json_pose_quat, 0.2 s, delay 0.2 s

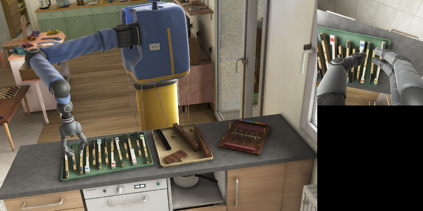R 670 -643 154, 0 0 -100, 5 -100 0, 19, tips 0 -22 177, 15 20 178, -15 20 178. Base. Camera 2219 -522 1131, -87 19 -45, 26 96 -8
{"arm": {"position": [0.670, -0.643, 0.154], "rotation": [0.001, 1.000, 0.024, -0.001], "gripper": 0.019, "thumb": [0.000, -0.022, 0.177], "index": [0.015, 0.020, 0.178], "middle": [-0.015, 0.020, 0.178]}, "base": [0.000, 0.000, 0.000]}

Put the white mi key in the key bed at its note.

{"arm": {"position": [0.664, -0.647, 0.155], "rotation": [-0.002, 1.000, 0.024, 0.003]}}
